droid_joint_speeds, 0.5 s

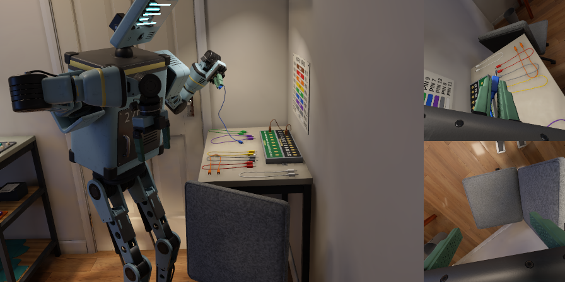R joints 131 58 -111 122 -75 86 -119, 377 -264 247, 0 0 -100, 1 100 0, 110. L joints -24 41 86 127 126 -100 86, 190 456 312, 57 -64 -52, -71 -6 -70, 11. Torso joints 499. Base. Camera 1125 -1091 637, -51 80 -32, 85 52 -6

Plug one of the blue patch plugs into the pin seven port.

[0.00, 0.00, 0.00, 0.00, 0.00, 0.00, 0.00, 0.00, 0.01, 0.62, 0.49, -0.23, 0.41, -0.05, 0.43, 1.00, 0.000, 0.000, 0.000, 0.000]
